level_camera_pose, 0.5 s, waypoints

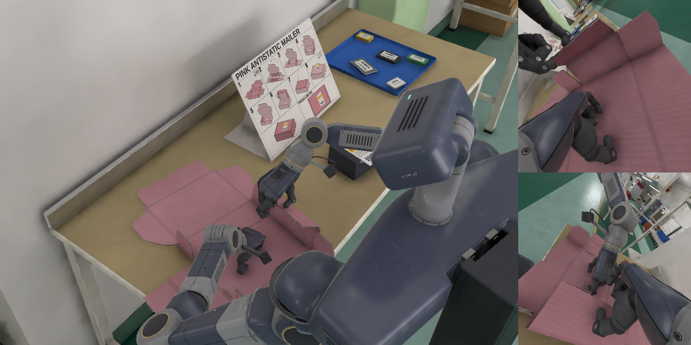R 51 1122 1014, -3 100 -2, -81 -4 -58, 29, tips 16 16 107, 16 77 107, 6 44 75, -10 40 66, -21 39 60. L -12 1242 948, 0 100 1, -48 1 -88, 29, tips 16 -17 107, 16 -77 107, 6 -44 74, -10 -40 66, -22 -39 59. Base. Camera 1241, 0 69 72, 100 -1 0
R513781503497600498419496442029t500500500i500500500m500500500r500500500l500500500 L497811487500600501452501412029t500500500i500500500m500500500r500500500l500500500 B500500500

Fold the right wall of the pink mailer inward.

R530783518489599493419487443028t501501499 L497815487500600500451500413034t498503501i499495502r500499500
